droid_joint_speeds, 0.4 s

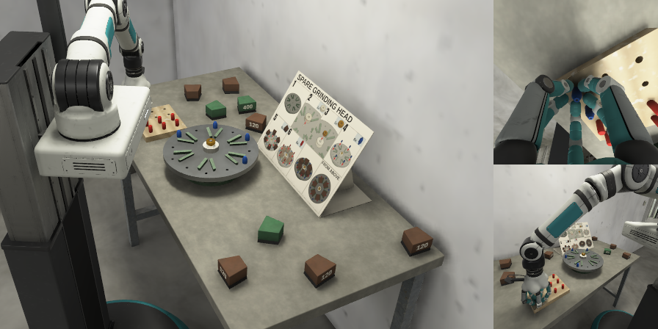R joints -95 74 61 0 45 150, 4 666 40, 0 0 -100, 57 -82 0, 23, tips 0 -19 147, 19 -6 147, 11 16 147, -12 16 147, -19 -6 146. Torso joints 822. Base. Camera 475 -1098 1082, -3 81 -58, 100 5 2

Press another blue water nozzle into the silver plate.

[0.00, 0.00, 0.00, 0.00, 0.00, 0.00, 0.91, 0.000, 0.012, 0.001, -0.014, 0.005, 0.001, -0.007, -0.010, 0.000, 0.007, -0.011, 0.002, 0.012, 0.004, -0.001, 0.000, 0.000, 0.000, 0.000]
